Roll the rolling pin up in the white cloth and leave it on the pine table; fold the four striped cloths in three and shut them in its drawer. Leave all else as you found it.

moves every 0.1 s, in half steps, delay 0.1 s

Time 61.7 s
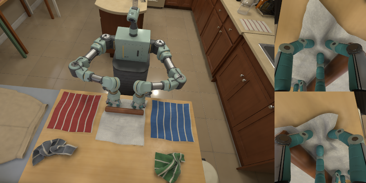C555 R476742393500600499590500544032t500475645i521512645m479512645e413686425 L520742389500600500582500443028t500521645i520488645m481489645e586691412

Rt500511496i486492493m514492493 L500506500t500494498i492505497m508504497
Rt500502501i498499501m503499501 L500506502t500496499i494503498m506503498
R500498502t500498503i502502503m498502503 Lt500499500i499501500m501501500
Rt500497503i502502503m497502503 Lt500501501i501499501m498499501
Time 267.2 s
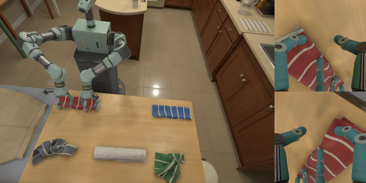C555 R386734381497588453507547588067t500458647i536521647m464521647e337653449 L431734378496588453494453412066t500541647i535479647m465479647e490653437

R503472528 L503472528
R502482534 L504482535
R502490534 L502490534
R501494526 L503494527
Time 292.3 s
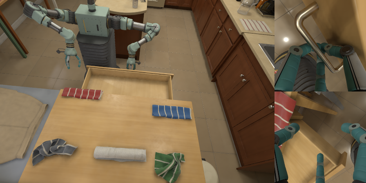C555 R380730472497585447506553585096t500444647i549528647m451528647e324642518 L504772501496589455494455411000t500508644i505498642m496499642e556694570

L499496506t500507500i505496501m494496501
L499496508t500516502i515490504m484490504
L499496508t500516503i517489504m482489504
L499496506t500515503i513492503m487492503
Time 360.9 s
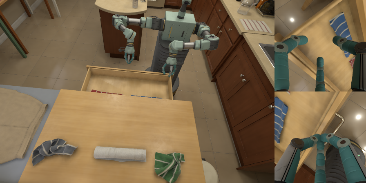C555 R499735497497593463508537592000t500494647i507505647m494505647e469685581 L586733465496588453493453412060t500538646i533481647m467481647e658666491

Ri496498497
hold
hold
R505502513m505498497
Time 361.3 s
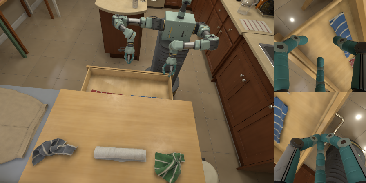C555 R499734497497593463508537592000t500494647i507505646m494504647e469685581 L587732465496588453493453412060t500538646i533481647m467481647e658666491

R509508529i495497498
R514520552
R520530571t500503498
R524542575
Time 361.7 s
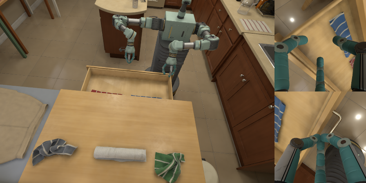C555 R500736501497593463508537592000t500494647i507505647m494505647e469687584 L587733465496588453493453412060t500538646i533481647m467481647e658666491

R523548567500498500500
R519554548498498502500
R517558530496498502500
R514564518492500501500
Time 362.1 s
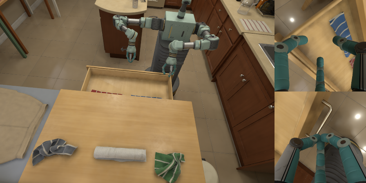C555 R503744511497592462507538592000t500493646i507504647m494505647e469693593 L587732465496588453493453412060t500538646i533481647m467481647e658666491

R513568510490500501500
R511570507488500501500
R509568505488500501500
R508564505490500501500
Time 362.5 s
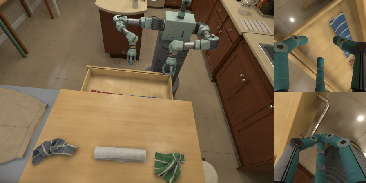C555 R505755512497590457507543590000t500493646i507504647m494505647e469695596 L587733465496588453493453412060t500538646i533481647m467481647e658666491

R506558505490500501500
R504552502492500501500e497494492
R502548502492500501500e495490487
R502538500
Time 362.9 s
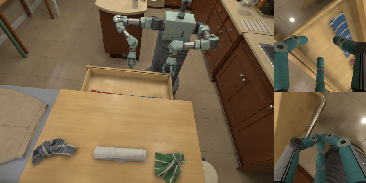C555 R505766512496588452507548588000t500493646i507504647m494505647e469695596 L587732465496588453493453412060t500538646i533481647m467481647e658666491

R502530500494500501500
R502516500
R502508500
hold
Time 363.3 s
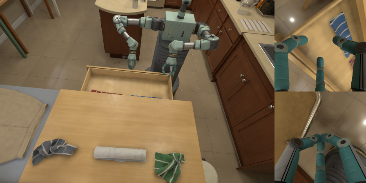C555 R505770512496587450507550586000t500493646i507504647m494505647e469694595 L587733465496588453493453412060t500538646i533481647m467481647e658666491

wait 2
R502496500
R500496498
R501496490
R500496484
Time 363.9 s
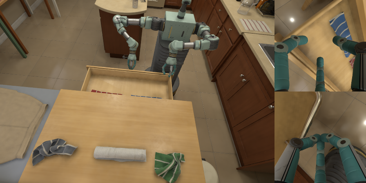C555 R505770512496587450507550586000t500493646i507504647m494505647e469694594 L587732465496588453493453412060t500538646i533481647m467481647e658666491

R500496478
R501496474
R500496468
R498496464
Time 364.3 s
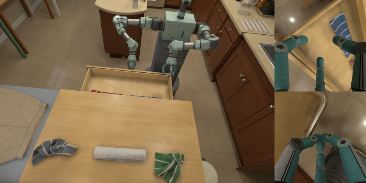C555 R505770508496587450507550586000t500493646i507504647m494505647e469694590 L587733465496588453493453412060t500538646i533481647m467481647e658666491

R497496455
R496498443t500508495i485489490m515490490
R494498429t500514489i475482479m525483478
R495498423t500518486i470480473m530481472
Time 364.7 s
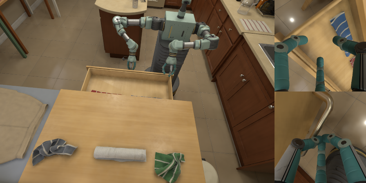C555 R505770503496587450507550586000t500499643i506507647m494508647e469693584 L587732466496588453492453412060t500538646i533481647m467481647e658666491

R493498421t500516487i471480473m529481473
R493498419t500514488i472481474m528481474
R493498415m527481474
R492498411t500513488m527482474
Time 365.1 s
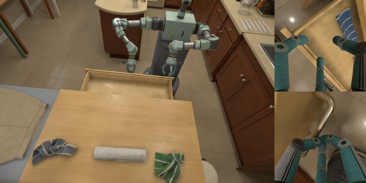C555 R504770494496587451507550587000t500501641i506508646m495508646e469692576 L587733465496588453493453412060t500538646i533481647m467481647e658666491

R491496402t500512489i473482475e516488413
R491496398m526483475e520488414
R490496394t500511490i474483476e524486412
R488496392496500500500t500511490i475483476m525483476e528492413
